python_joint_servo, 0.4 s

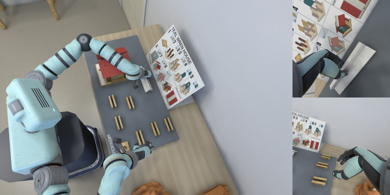R joints 137 98 -91 124 -109 78 -116, 498 -219 264, 13 43 -89, 96 -29 0, 28, tips 13 19 105, 20 60 106, 5 60 105. L joints 109 55 -94 86 -139 79 -142, 676 193 44, 0 26 -97, -100 0 0, 10, tips 13 -28 105, 18 -50 106, 4 -50 105. Torso joints 144. Base. Camera 419 -295 1044, 20 33 -92, 94 -33 9
right.servo_j([2.400, 1.709, -1.587, 2.167, -1.902, 1.357, -2.032])
right.gripper.move(0.028)
right.move_thumb(0.013, 0.019, 0.105)
right.move_index(0.020, 0.060, 0.106)
right.move_middle(0.005, 0.060, 0.105)
left.servo_j([1.904, 0.953, -1.641, 1.502, -2.428, 1.374, -2.477])
left.gripper.move(0.010)
left.move_thumb(0.013, -0.028, 0.105)
left.move_index(0.018, -0.050, 0.106)
left.move_middle(0.004, -0.050, 0.105)
torso.move(0.144)
base.move(0.000, 0.000, 0.000)

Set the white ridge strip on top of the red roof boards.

right.gripper.move(0.029)
left.gripper.move(0.000)
left.move_thumb(0.014, -0.040, 0.100)
left.move_index(0.018, -0.044, 0.103)
left.move_middle(0.004, -0.047, 0.104)
